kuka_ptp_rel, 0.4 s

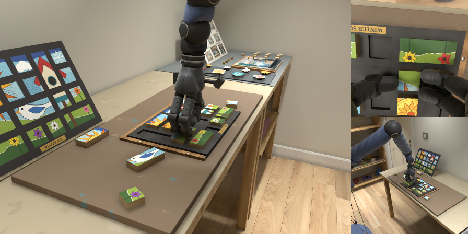R joints -9 122 -22 120 -45 13 61, 489 -660 844, 2 2 -100, 49 87 3, 32, tips 0 -28 159, 15 26 160, -15 26 160. Torso joints 591. Base. Camera 594 104 1190, -8 -92 -38, -100 8 3

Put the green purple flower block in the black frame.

PTP_REL {A1 -0.75, A2 1.02, A3 2.88, A4 1.06, A5 -0.85, A6 0.78, A7 4.31}
GRIP(38.2)
SET_thumb({thumb_x 0.0, thumb_y -1.6, thumb_z -0.1})
SET_index({index_x 0.0, index_y 1.0, index_z 0.0})
SET_middle({middle_x 0.0, middle_y 2.0, middle_z 0.0})
